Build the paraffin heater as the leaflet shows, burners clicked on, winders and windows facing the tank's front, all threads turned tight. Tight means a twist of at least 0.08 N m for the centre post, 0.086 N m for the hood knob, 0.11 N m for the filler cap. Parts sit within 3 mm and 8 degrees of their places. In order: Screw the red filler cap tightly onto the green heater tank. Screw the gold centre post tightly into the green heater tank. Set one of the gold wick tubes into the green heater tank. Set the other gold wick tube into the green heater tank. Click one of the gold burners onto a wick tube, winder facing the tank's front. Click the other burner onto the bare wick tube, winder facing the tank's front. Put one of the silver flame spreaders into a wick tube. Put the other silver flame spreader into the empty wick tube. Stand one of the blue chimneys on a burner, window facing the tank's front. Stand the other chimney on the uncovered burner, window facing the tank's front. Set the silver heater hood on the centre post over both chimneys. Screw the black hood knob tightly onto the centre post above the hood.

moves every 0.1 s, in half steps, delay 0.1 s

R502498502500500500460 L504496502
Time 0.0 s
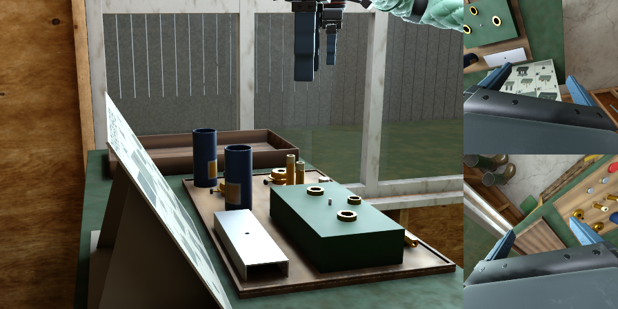C514 R564528597500600500481500402110e648490691 L526517415500600500481500402110e634480350

R502500498500500500460
R504502494500500500460
R505512478500500500465
R504528458500498500500
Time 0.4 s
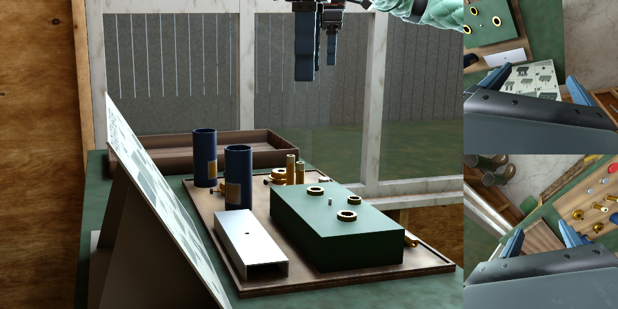C514 R564529596500600500481500402064e648490690 L526517415500600500481500402110e634480350

R505546436
R506558420500498502500
R506564410e438526451
R508570404498496500500e433524441
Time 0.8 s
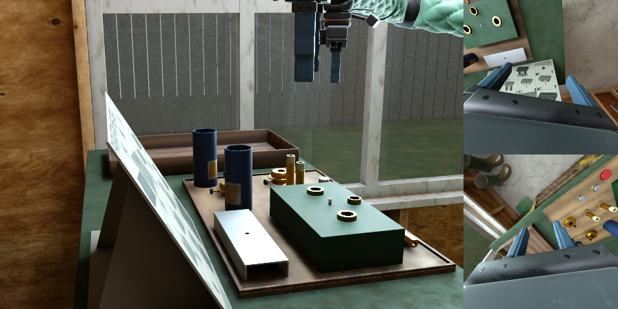C514 R565540581500600501483501402050e639494685 L526518415500600500481500402110e634480350

R506570402
R506568402
R506568404500498500500
R506568404
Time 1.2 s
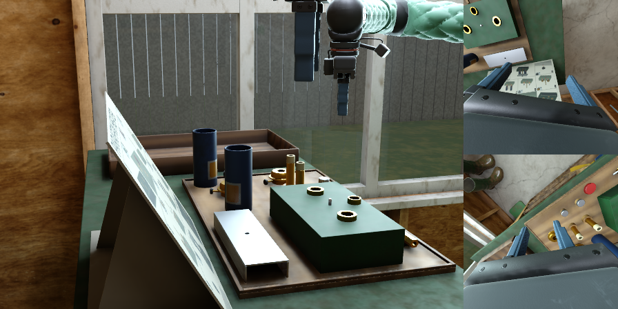C514 R565556559500600500484500401050e626499673 L526517415500600500481500402110e634480350

R506568404500498502500e439536425
R506568406498496502500e443536423
R504568406
R500568406500496500500
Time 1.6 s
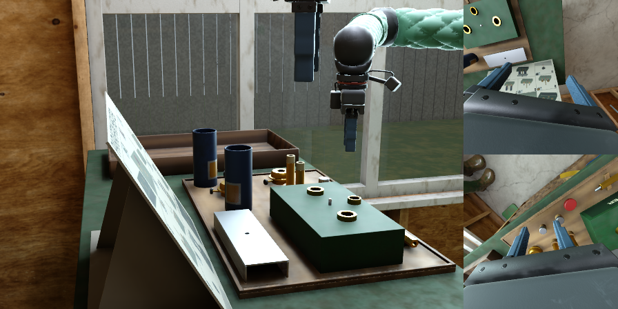C514 R566572537500600500487500401050e613506657 L526517415500600500481500402110e634480350

R498562422500496500500
R495550436498496502500
R498536458
R499516480
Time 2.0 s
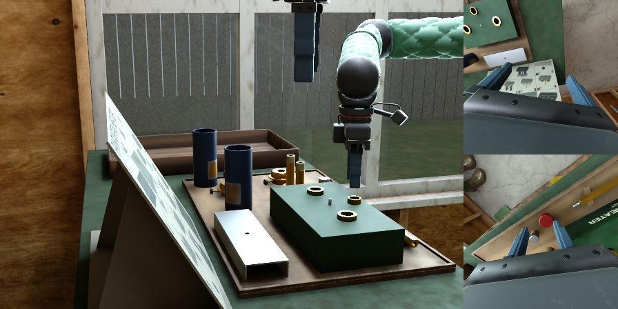C514 R565586520500600500489500401050e604515641 L526518415500600500481500402110e634480350

R500506492
R500500498500498500500
hold
hold
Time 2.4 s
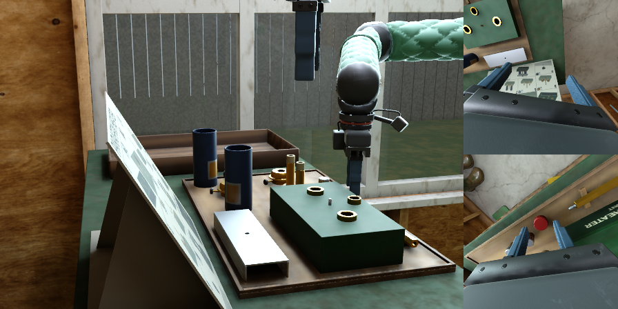C514 R564587519500600500490500400050e603516638 L526517416500600500481500402110e634480350

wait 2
R504496502
R506494504
hold
R504494502
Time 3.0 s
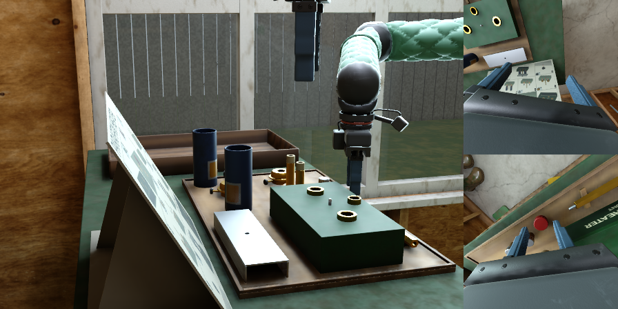C514 R565587519500600500490500400050e603516638 L526517415500600500481500402110e634480350

hold
hold
R502500500
R500504500
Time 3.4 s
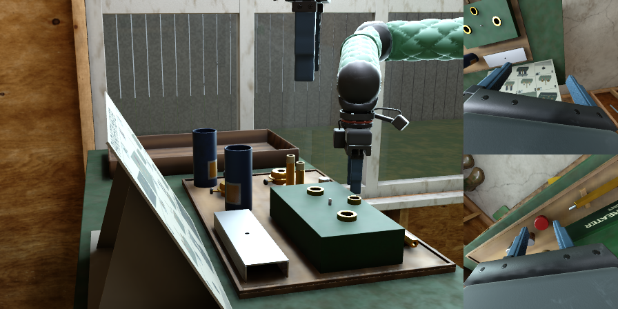C514 R565587519500600500490500400050e603516639 L526517415500600500481500402110e634480350

R500514502
R500524502498502502500 L502496502
R500526500
R502524500
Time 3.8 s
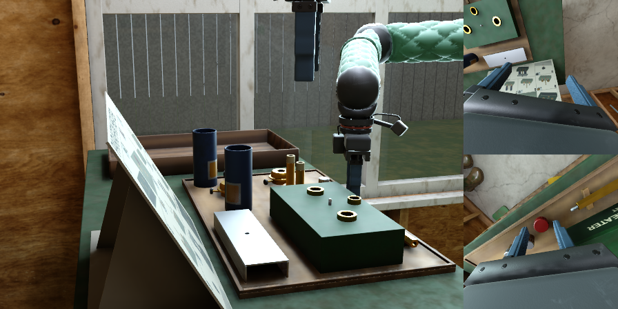C514 R564590519500600500490500401050e603518639 L526518415500600500481500402110e633480350

R502516500
R502508502
hold
hold
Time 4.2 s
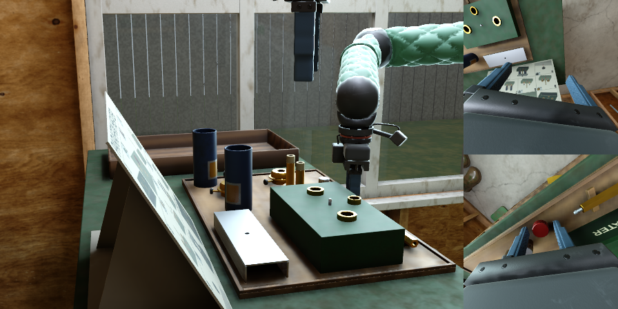C514 R564594519500600499489499401050e603521638 L526518415500600500481500402110e634480350

R502498502500500500471
hold
hold
hold
hold
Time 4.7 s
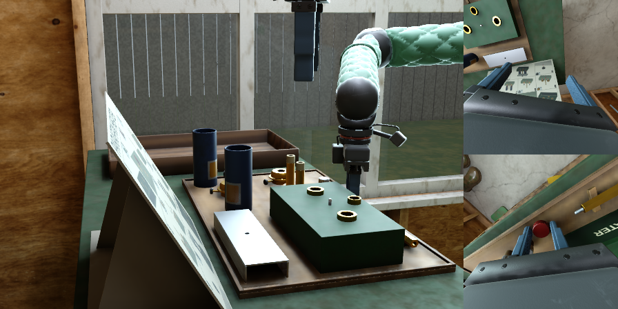C514 R564595519500600499489499401031e603521638 L526517415500600500481500402110e633480350

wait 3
R502492500
R504484500
R504468498500498500500
R506452494500494500500
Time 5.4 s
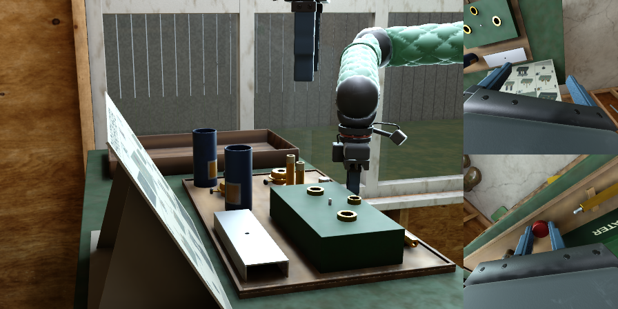C514 R564593519500600499489499401031e603520638 L526518415500600500481500402110e633480350

R509438478500484500500
R512430459500474500500
R507436434500462500500
R496444416500452500500
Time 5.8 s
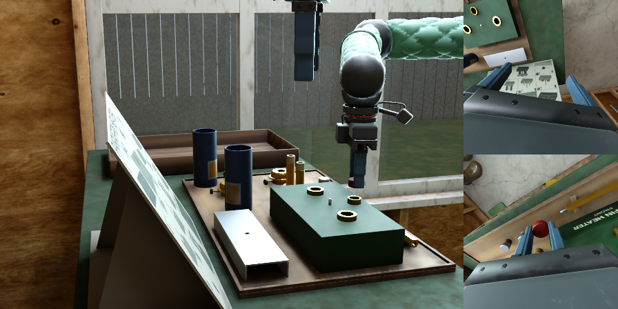C514 R566581514500600499501499400031e601514635 L526517415500600500481500402110e634480350

R480454403500448500500
R472468403500450500500e469488392
R470482409500456502500 Le486500509
R474496421498464502500
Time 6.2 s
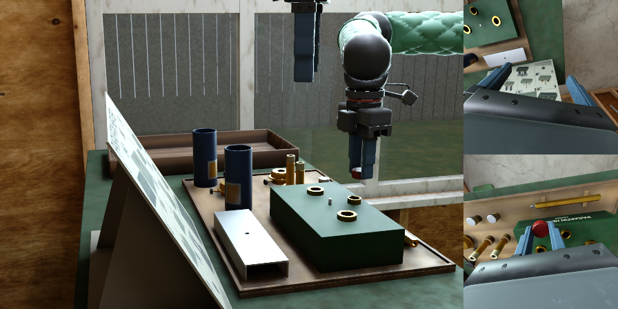C514 R562572493501600500538500408031e594509615 L526518415500600500481500402110e633479350

R482510445498476502500
R489510469500486502500
R499514488
R502510496
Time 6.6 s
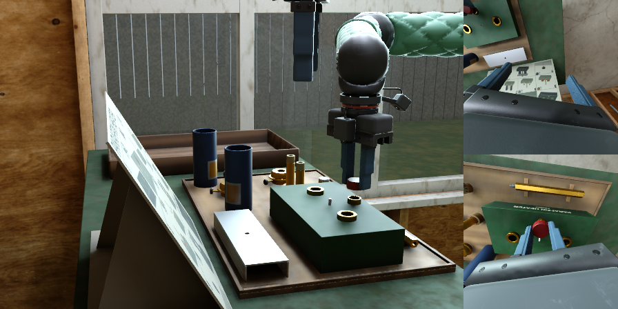C514 R557573480500600500556500417031e592510602 L526517415500600500481500402110e633480350

hold
R502500502
hold
hold
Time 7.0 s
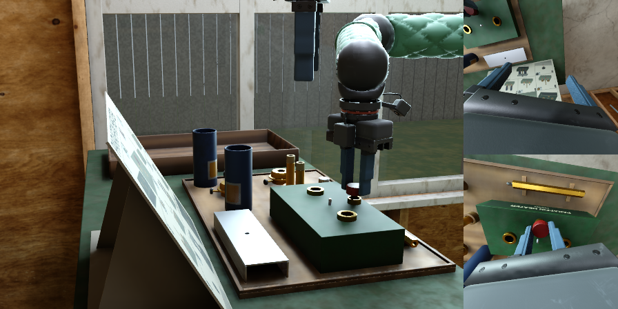C514 R557575479500600500556500417031e591511601 L526517415500600500481500402110e633480350

hold
R504498502498500500500
R502500502
R502502502
R502506502
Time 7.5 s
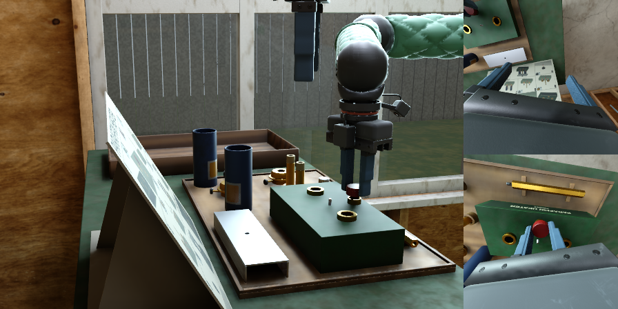C514 R557576479500600499556499417031e592512601 L526517415500600500481500402110e633480350

R502508502
R502508502
R502506502
R502506502
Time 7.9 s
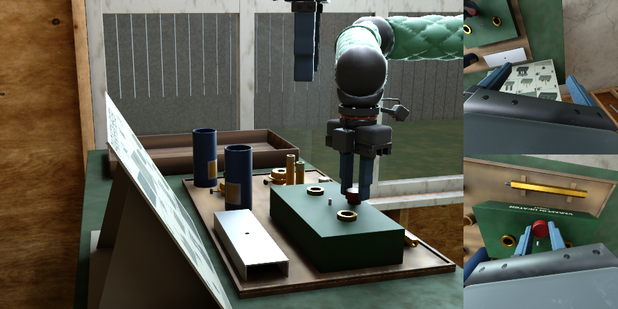C514 R557578479500600499556499417031e592513601 L526518415500600500481500402110e633480350

hold
R502502502
hold
hold
R502502502498546500500
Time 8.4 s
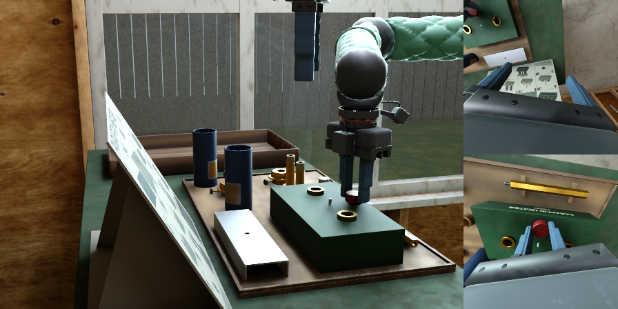C514 R557579479500600499556499417031e592513601 L526517415500600500481500402110e633480350

R502502502498592500500
R502502502500610500500e499506488
R502502502500612500500
R502502502498610500500
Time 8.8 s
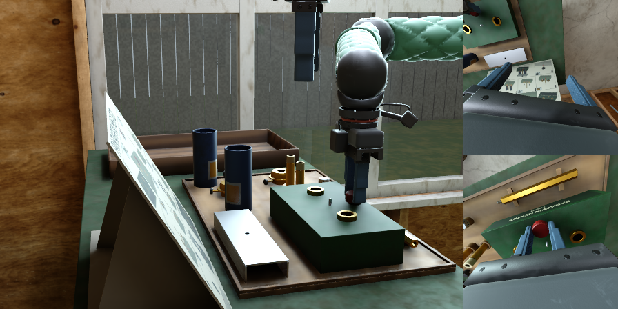C514 R557579479499600499505499400031e592513601 L526517415500600500481500402110e633480350

R502504502500610500500
R502504502500612500500
R502504502500610502500
R502504504500608502500
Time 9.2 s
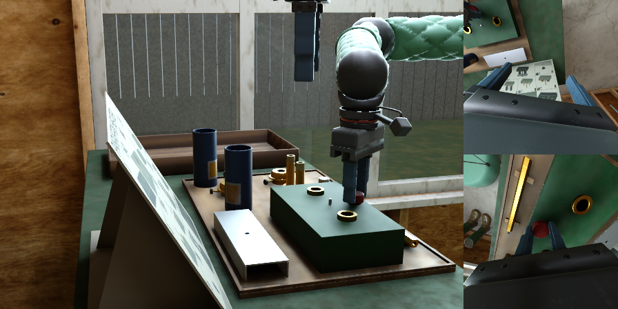C514 R557579479499600500429499430031e592513601 L526518415500600500481500402110e633479350

R502504504500612500500
R502504504500612502500
R502504504500610502500
R502502504500612500500e499508488
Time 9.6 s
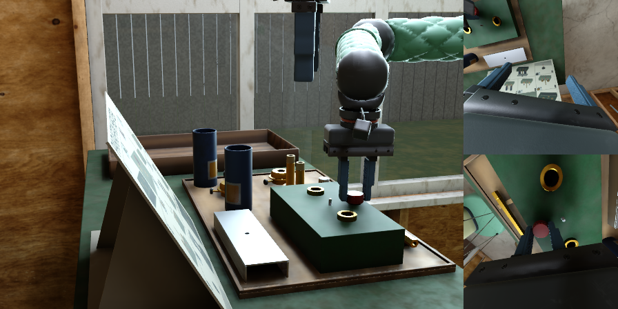C514 R556579479499600501400499504031e591514601 L526518415500600500481500402110e633479350

R502502504500610500500
R504504504500612502500
R504504504500612500500
R504504504500610500500
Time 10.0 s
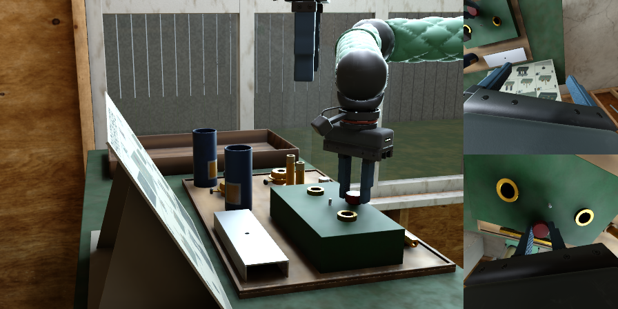C514 R556579479500600501436499577031e591514601 L526517415500600500481500402110e633480350

R504502504502610500500
R504502502500612500500
R504502502500612500500
R504502502500610498500
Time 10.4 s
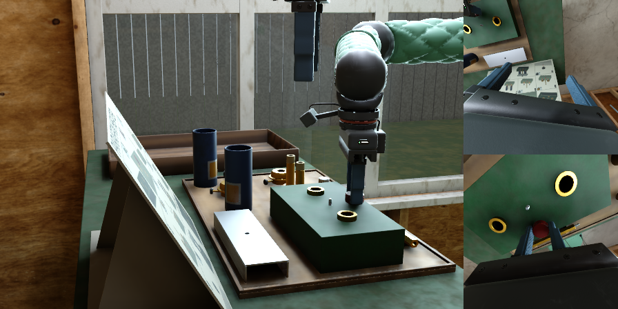C514 R556579479500600501515499599031e592516601 L526518415500600500481500402110e633480350

R504504502500612500500
R504502502500608500500
R504502502500606500500
R504502502500590500500
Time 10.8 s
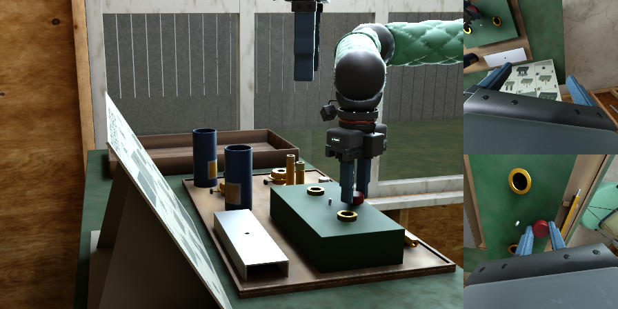C514 R556579479501600500583499556031e592517601 L526517416500600500481500402110e633480350

R504502502500570500510
R504502502500540500509
hold
hold
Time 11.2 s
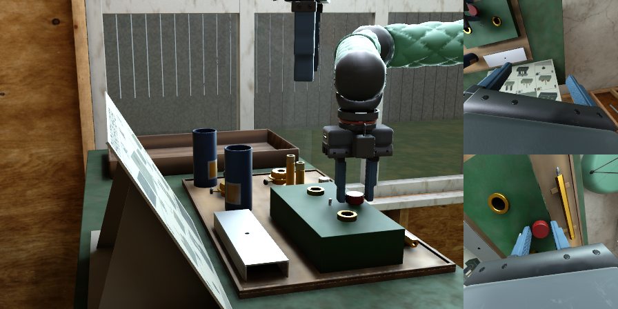C514 R557580480501600500600499508041e592518601 L526518415500600500481500402110e633480350

R502496500500494500500
R502496500500454500500
R502498502500412500500
R502498502500396500500
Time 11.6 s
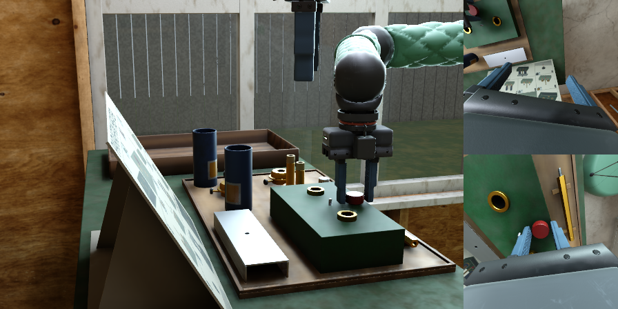C514 R557580479501600500598499522040e592518601 L526517415500600500481500402110e633480350

R502496502500392500500
R502496502500392500500
R502496502500390500500
R502496502500392500500
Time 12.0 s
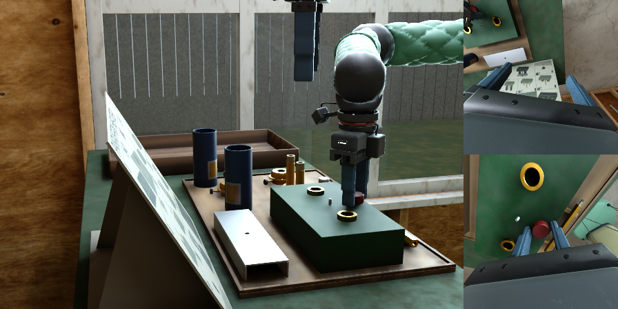C514 R557580480501600501551499586040e592517600 L526517415500600500481500402110e633480350

R502496502500392500500
R504496502500392500500
R504496502500394500500
R502498502500392500500
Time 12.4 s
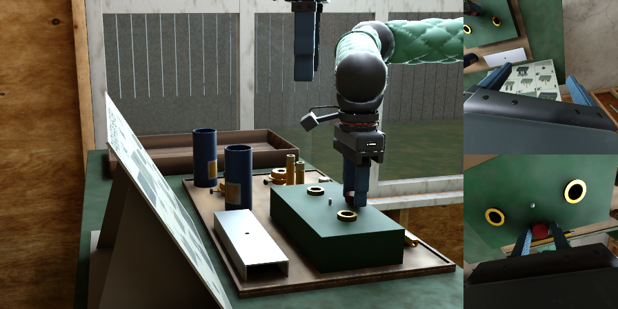C514 R557580480500600502472498596040e591515600 L526517415500600500481500402110e633480350

R502498502500392500500
R502496500500390500500
R502496500500394500500
R502496502500394500500
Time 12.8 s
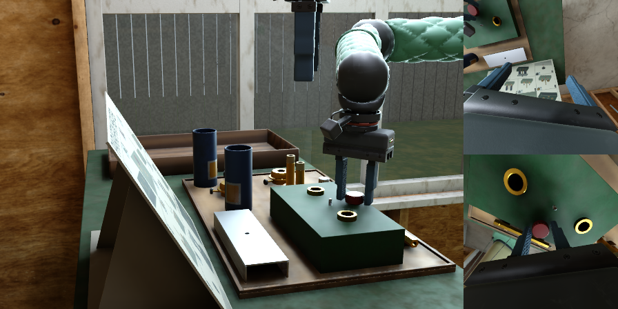C514 R556580480499600502410498544040e591514600 L526517415500600500481500402110e633480350

R502496502500392500500
R502496502500390498500
R502498500500394498500
R502498500500394500500
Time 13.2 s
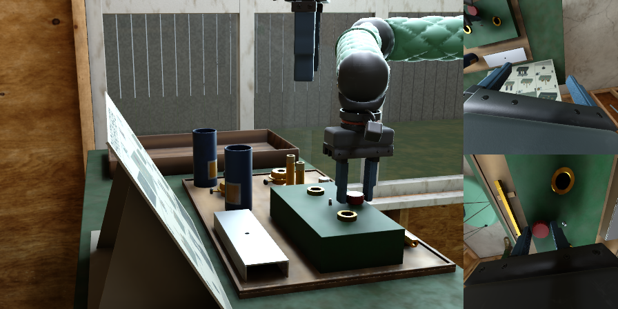C514 R556580480499600501407499464040e591513601 L526517415500600500481500402110e633480350

R504496500500392500500
R504496502500392500500
R504496502498394500500
R502496500500394500500
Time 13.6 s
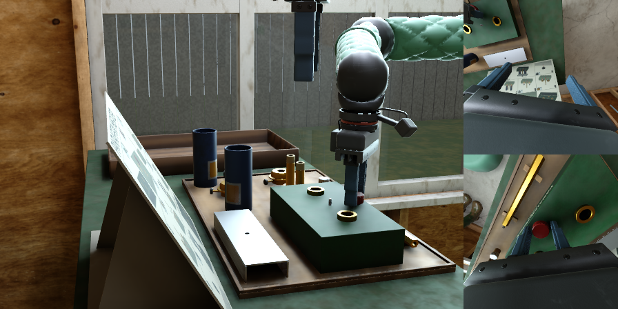C514 R556580480499600500464499407040e592513601 L526517415500600500481500402110e633480350

R502496500500392500500
R504496500500390500500
R502496502500396500500
R502496502500412500500
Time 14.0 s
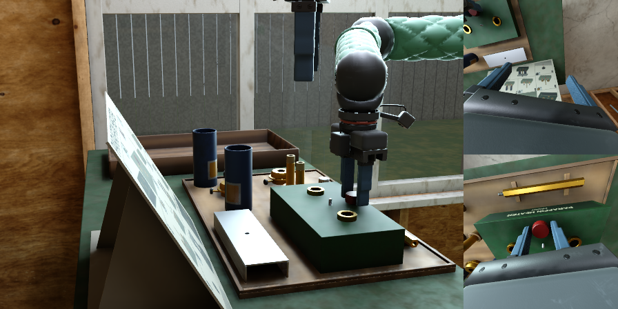C514 R556580479500600499534499406040e592513602 L526517415500600500481500402110e633480350

R502498502500436500500
R504498502500466500500
R504496502500488500500
R502496500
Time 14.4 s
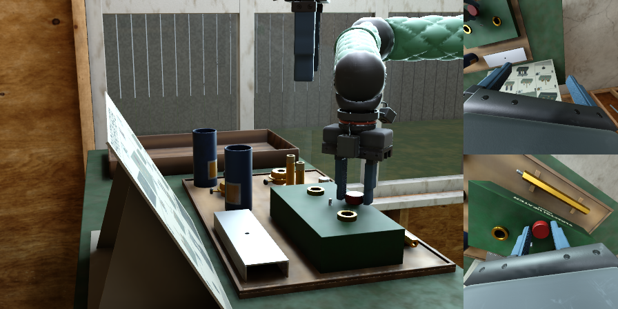C514 R557580480501600499581499442040e592513602 L526517415500600500481500402110e633480350

R502496500500500500481
hold
hold
R502498502
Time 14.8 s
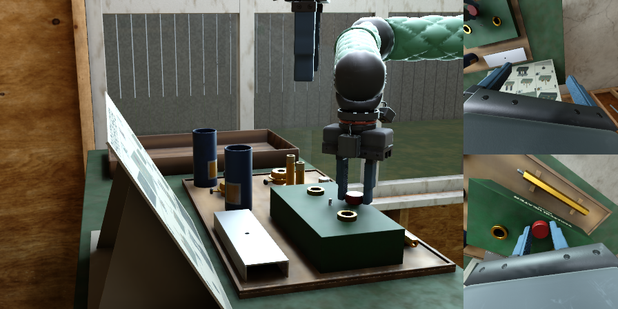C514 R557580479501600499582498443031e592513601 L526517415500600500481500402110e633480350

hold
hold
R502498502500546502500
R502498502500592502500
R502500502500608500500
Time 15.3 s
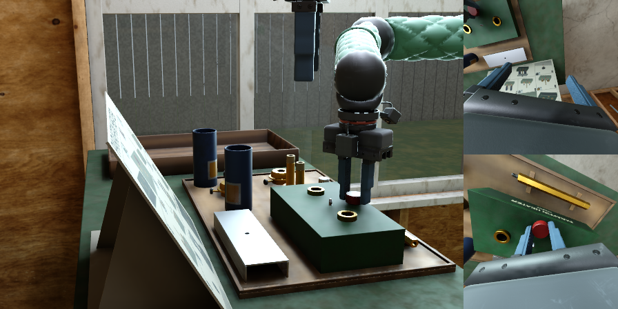C514 R557580479501600499574499432030e592513601 L526517415500600500481500402110e633480350

R502500502500608500500
R502500502500608500500
R502500502500610500500
R502500502500606500500
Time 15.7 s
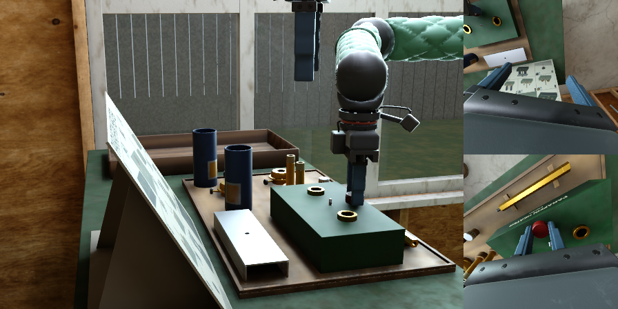C514 R557580479500600499489499401030e592513602 L526517415500600500481500402110e633480350

R502500502500606500500
R502500502500608500500
R502500502500608500500
R502500504500608502500
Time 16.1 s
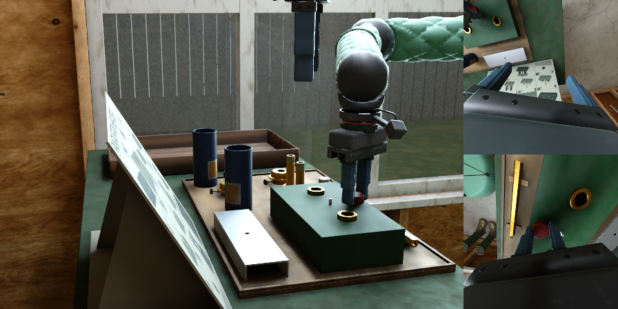C514 R557580479499600500420499440030e592514601 L526518415500600500481500402110e633480350

R502500504500608502500
R502500504500608500500
R502500504500610500500
R502500504500608500500
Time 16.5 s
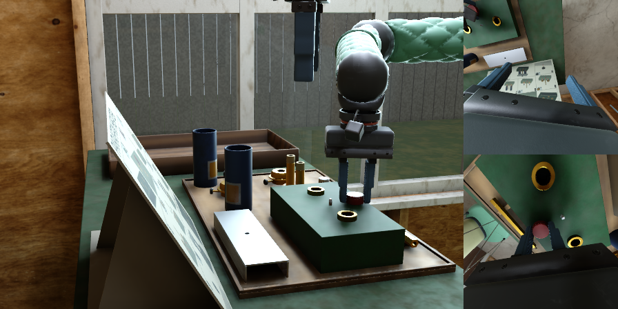C514 R557580479499600501402499518030e592515601 L526518415500600500481500402110e633480350

R502500504500608500500
R502500504502608500500e499508486
R502500502502610500500
R502500502500608500500
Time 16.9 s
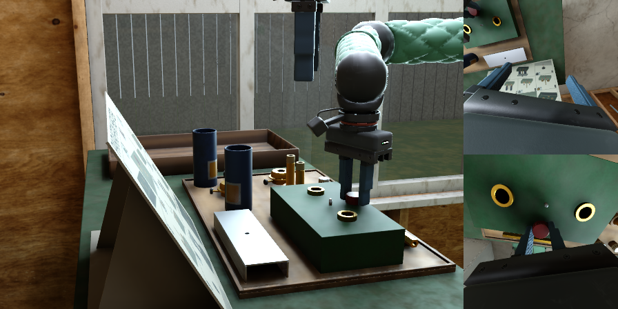C514 R557580479500600501447499585030e591515600 L526517415500600500481500402110e633480350

R502500502500608500500
R502500504502606500500
R504500502502608500500
R504500502500608500500
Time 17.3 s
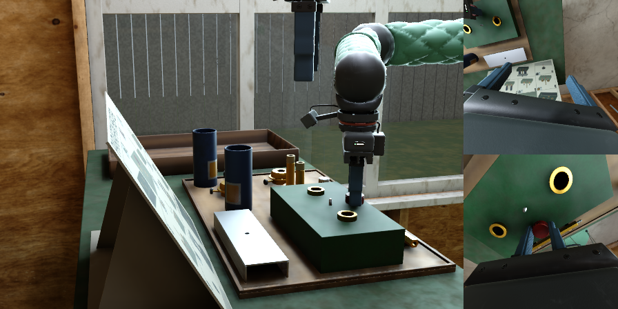C514 R557580479501600501526499596030e592517601 L526517415500600500481500402110e633480350

R504500502500608500500
R502500502502608500500
R502500502500606500500
R502500502500590500500e498506490
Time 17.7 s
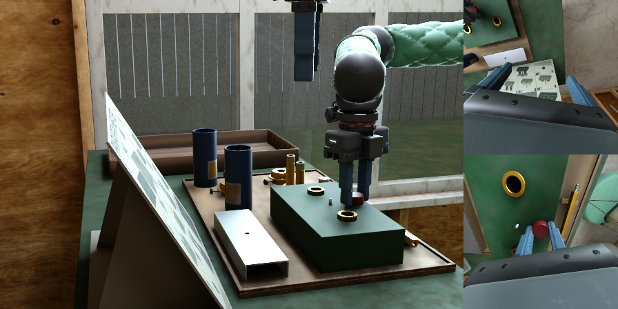C514 R557580479501600500589499546030e592518601 L526517415500600500481500402110e633480350

R502500502500566500510
R502500502500536500509
hold
hold
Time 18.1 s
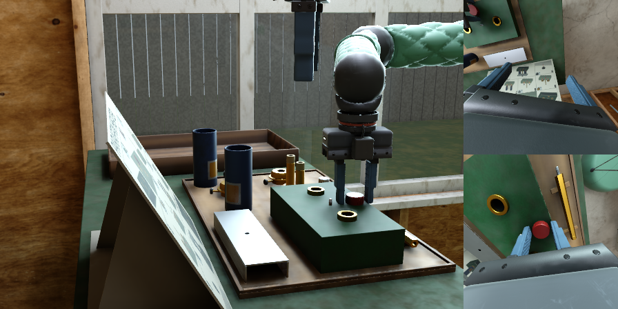C514 R556580480501600499600499507039e592518601 L526517415500600500481500402110e633480350

R504496500500492500500
R504496500500454500500
R504496502500414500500
R502496502500396500500
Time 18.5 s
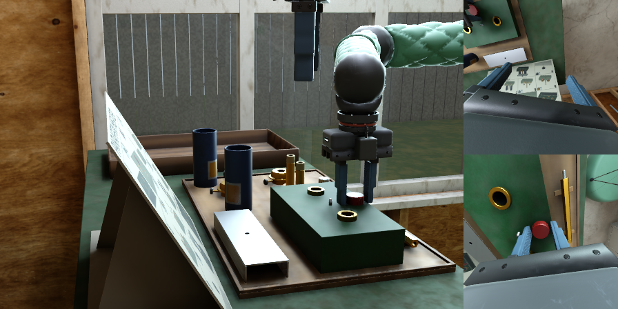C514 R557580479501600500595499531039e592518601 L526517415500600500481500402110e633480350

R502496502500392500500
R502496502500390500500
R502496502500392500500
R502496502500390500500
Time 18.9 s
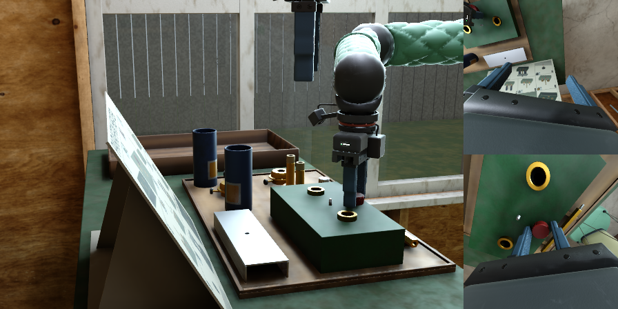C514 R556580480501600501542499591039e592517601 L526517415500600500481500402110e633480350

R502496502500394500500
R504496502500392500500
R504496502500396500500
R502496502500412500500
